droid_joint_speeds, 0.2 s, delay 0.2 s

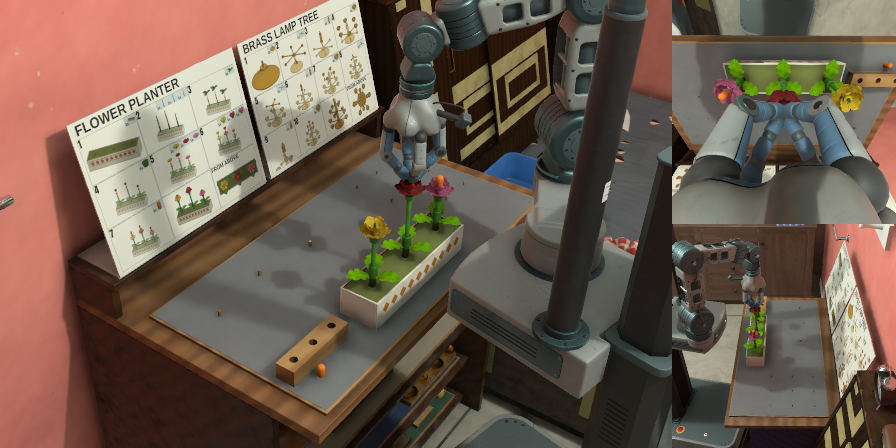R joints 53 -107 -5 117 0 68 -4, 333 100 262, 0 0 -100, 55 84 0, 5, tips 0 -12 155, 11 0 156, 0 12 156, -12 0 156. Torso joints 584. Camera -588 1130 1089, 61 -56 -57, -67 -74 1

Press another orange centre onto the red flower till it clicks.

[0.00, 0.00, -0.01, -0.02, 0.00, 0.03, 0.00, 0.96, 0.000, -0.056, 0.025, 0.086, 0.000, 0.045, 0.000, 0.086, 0.045, -0.086, 0.000, 0.045, 0.000]
